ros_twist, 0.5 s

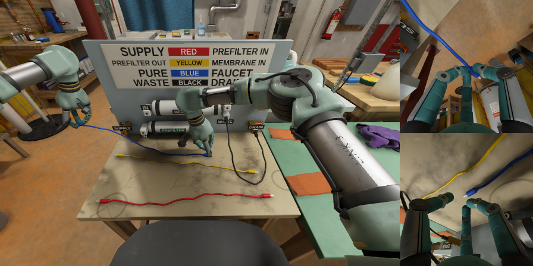R 542 -30 62, 4 -28 -96, 97 23 -3, 19, tips 0 -36 146, 7 4 146, -7 4 147. L 595 479 157, 1 28 -96, -99 14 3, 6, tips 0 22 146, 4 -1 146, -6 -2 147. Base. Head 0 41. Camera 111 2 527, 75 0 -66, 0 -100 0

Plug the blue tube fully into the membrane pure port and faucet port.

right_twist: {linear: {x: 0.026, y: 0.012, z: -0.049}, angular: {x: 0.00, y: 0.00, z: -0.16}}
right_gripper: {position: 0.018}
right_thumb: {thumb_x: 0.000, thumb_y: 0.000, thumb_z: 0.000}
right_index: {index_x: 0.000, index_y: 0.000, index_z: 0.000}
right_middle: {middle_x: 0.000, middle_y: 0.000, middle_z: 0.000}
left_twist: {linear: {x: 0.000, y: 0.000, z: 0.000}, angular: {x: 0.00, y: 0.00, z: 0.00}}
left_gripper: {position: 0.014}
left_thumb: {thumb_x: 0.000, thumb_y: 0.000, thumb_z: 0.000}
left_index: {index_x: 0.000, index_y: 0.000, index_z: 0.000}
left_middle: {middle_x: 0.000, middle_y: 0.000, middle_z: 0.000}
cmd_vel: {linear: {x: 0.000, y: 0.000}, angular: {z: 0.000}}
head: {pan: 0.00, tilt: 0.00}
